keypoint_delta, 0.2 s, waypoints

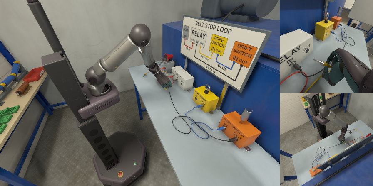R 160 607 812, 35 92 18, 44 1 -90, 1, tips 18 35 105, 19 57 107, 7 45 63, -10 43 56, -22 41 51. Base. Camera 652, -7 62 78, 99 11 0

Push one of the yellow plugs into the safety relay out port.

R500507496517498477507498482t502515492i503486491m500500500r500499500l501500501 B500500500
